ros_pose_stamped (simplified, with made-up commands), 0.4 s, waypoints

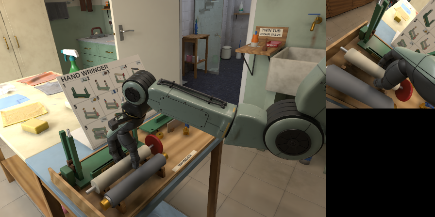R 557 -322 837, -16 19 -97, 60 -76 -25, 37, tips 19 28 149, 31 84 150, 8 84 150, -13 48 80. Base. Camera 540 224 1282, -16 -88 -45, -98 20 -4
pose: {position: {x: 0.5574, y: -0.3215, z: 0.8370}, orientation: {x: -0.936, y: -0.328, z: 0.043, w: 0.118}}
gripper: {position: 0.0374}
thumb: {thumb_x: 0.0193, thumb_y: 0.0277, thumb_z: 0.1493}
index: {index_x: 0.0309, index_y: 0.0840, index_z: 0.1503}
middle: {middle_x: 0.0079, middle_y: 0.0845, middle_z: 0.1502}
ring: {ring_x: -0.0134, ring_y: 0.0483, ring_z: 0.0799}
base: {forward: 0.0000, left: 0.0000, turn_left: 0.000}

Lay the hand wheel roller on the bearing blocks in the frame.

pose: {position: {x: 0.5572, y: -0.3214, z: 0.8401}, orientation: {x: -0.936, y: -0.328, z: 0.043, w: 0.118}}
gripper: {position: 0.0202}
thumb: {thumb_x: 0.0227, thumb_y: 0.0592, thumb_z: 0.1390}
index: {index_x: 0.0285, index_y: 0.0684, index_z: 0.1456}
middle: {middle_x: 0.0072, middle_y: 0.0685, middle_z: 0.1445}
ring: {ring_x: -0.0133, ring_y: 0.0483, ring_z: 0.0734}
